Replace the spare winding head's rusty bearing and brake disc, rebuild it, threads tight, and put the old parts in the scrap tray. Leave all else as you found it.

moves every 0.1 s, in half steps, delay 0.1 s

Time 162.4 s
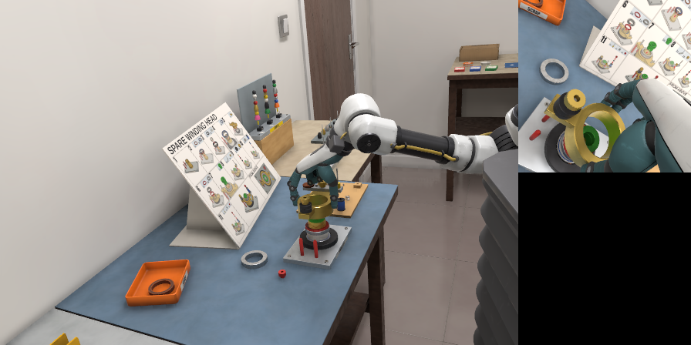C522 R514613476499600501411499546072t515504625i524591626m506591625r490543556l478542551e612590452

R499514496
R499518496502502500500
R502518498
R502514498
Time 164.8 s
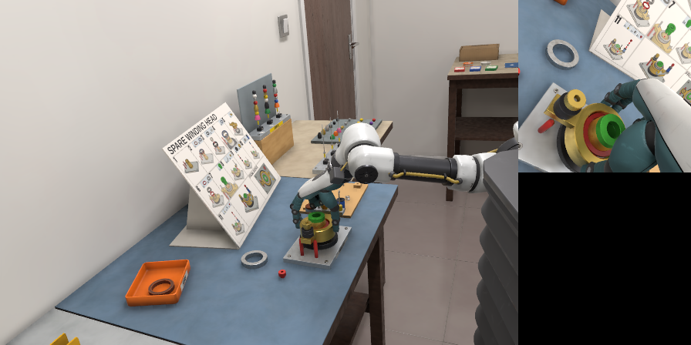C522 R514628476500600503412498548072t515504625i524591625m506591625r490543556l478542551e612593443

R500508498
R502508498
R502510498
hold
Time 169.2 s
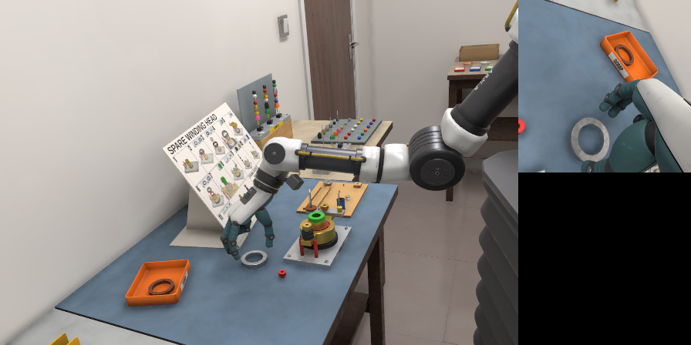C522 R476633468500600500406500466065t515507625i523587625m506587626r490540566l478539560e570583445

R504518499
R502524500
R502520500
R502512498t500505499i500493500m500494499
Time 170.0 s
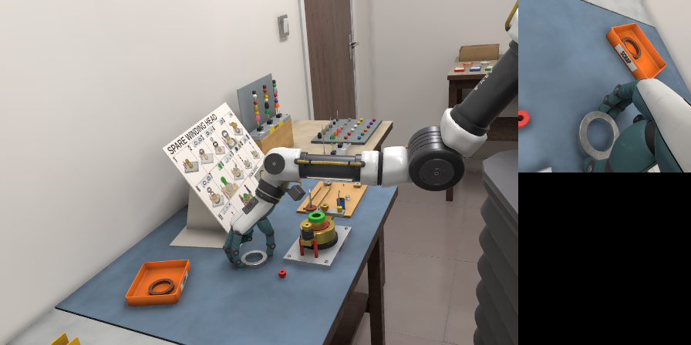C522 R476639468500600500406500466056t515512624i524583625m506583625r490540566l479539559e569583444

Rt500501500i500499500m500500501
Rt500508499i500497500m500498500r500501499
Rt501515498i499494500m500495499r500500497l500500498
Rt501519497i499492499m500493498l500500497
Rt501517498i499491499r500500497
R502494498t501518498i499489499m500491499r500500497l501501497
R502490498m500491499r500500497
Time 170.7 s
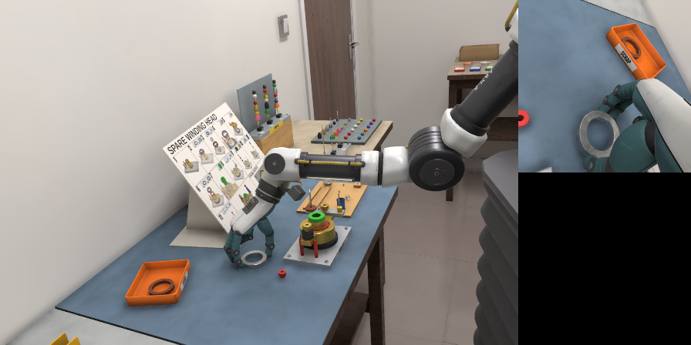C522 R476639468500600500406500466054t515514624i524582625m506582625r490540562l479539556e569583444

R502482498r500500497l501501498
R502472498r500500497l500500498
R506452499
R515428501500498500500r500501498l500500498
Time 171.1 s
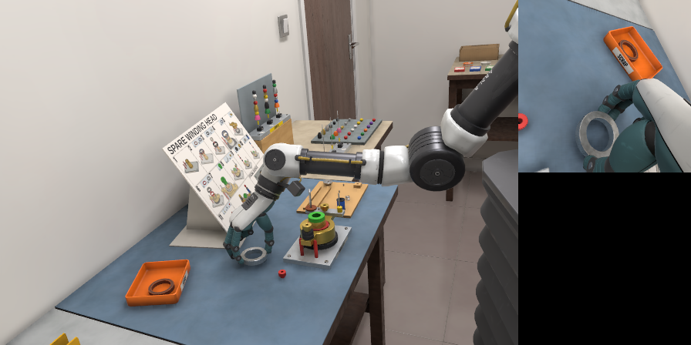C522 R476634468500600500406500466053t515513624i523581625m506581625r491540559l479540553e570583445

R532418507500496500500
R558422512500492500500
R582438518500490500500r499501499l500501499
R597456521500488500500
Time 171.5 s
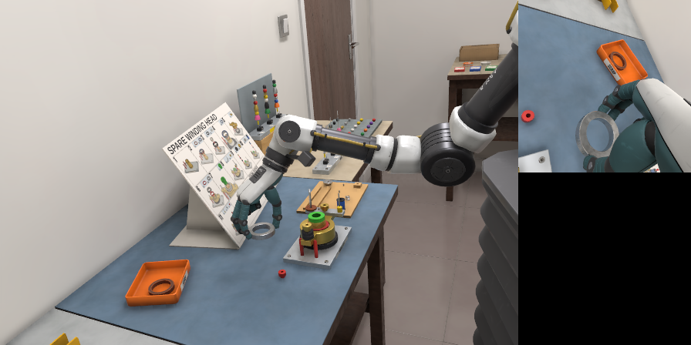C522 R487619471499600501408500461053t515513624i523581625m506581625r490541558l479540552e581584454

R603468522498486498500
R605472521498486498500r500501499l500501499
R595478520498488498500
R577488513500490500500
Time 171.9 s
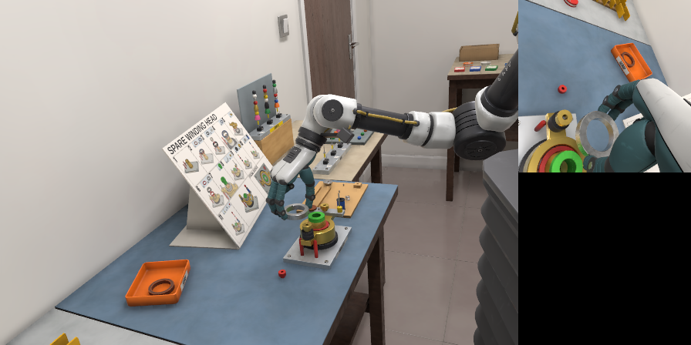C522 R507614475500600500412500453053t515513624i523581625m506581625r490542556l478542551e605577472

R551500507500492500500
R525516503
R506518501
R500510498
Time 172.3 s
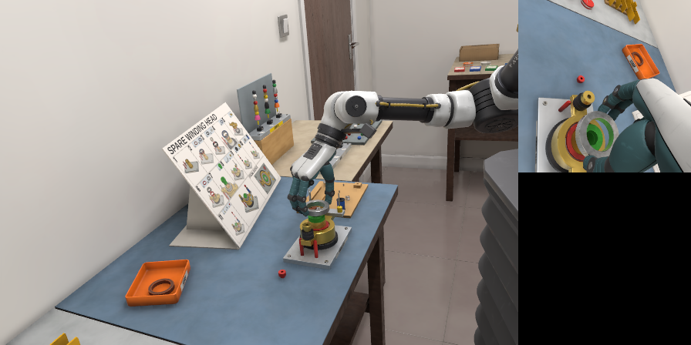C522 R514616477499600500413500450053t515513624i523581625m506581625r490542556l478542551e613571477

hold
hold
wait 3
R500498498
R498500500
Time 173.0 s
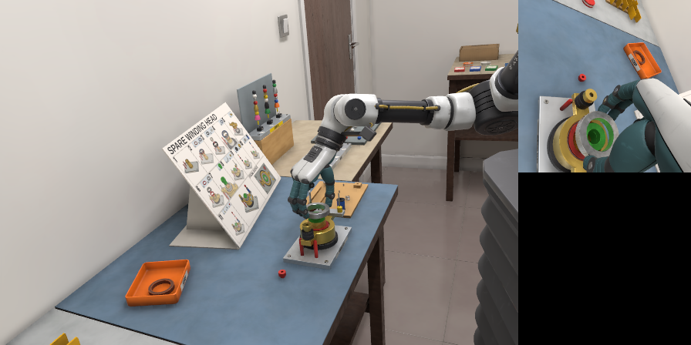C522 R514617477500600500413500450053t515513624i523581625m506581625r490542556l478542551e613572477

R498502500
R498502498
R500504498
R500506498
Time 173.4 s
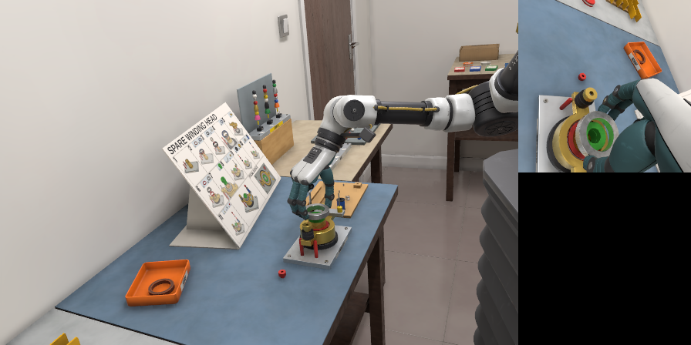C522 R514618477500600500413500450053t515513624i523581625m506581625r490542556l478542551e612573476

R502506498
R502506498
R502508498
R500508498
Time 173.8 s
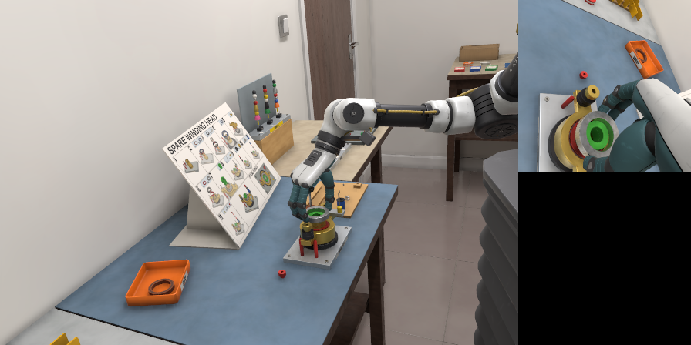C522 R514620477500600500413500450053t515513624i523581625m506581625r490542556l478542551e612574475

R500508498
R500508498
R500508498
R500506498
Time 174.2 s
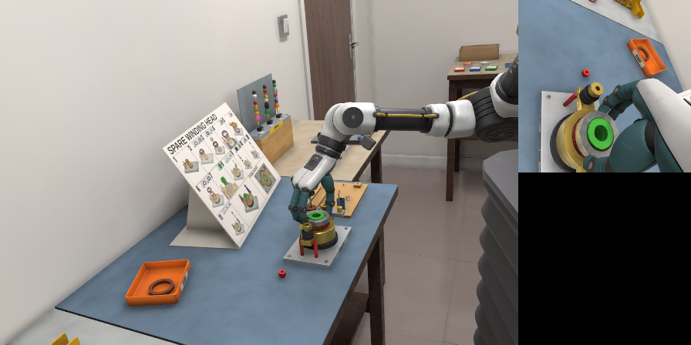C522 R514622477500600500413500450053t515513624i523581625m506581625r490542556l478542551e612575473

R500502498
R500496498
hold
hold
hold
